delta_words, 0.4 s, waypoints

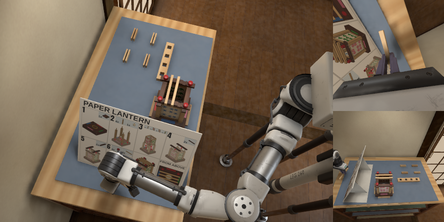R -81 956 178, 0 100 0, -49 0 -87, 9. Base. Camera 1852, 9 90 43, 100 -10 0

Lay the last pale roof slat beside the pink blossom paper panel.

R right 24 up 139 away 37 cw 18 close 9 B500500500
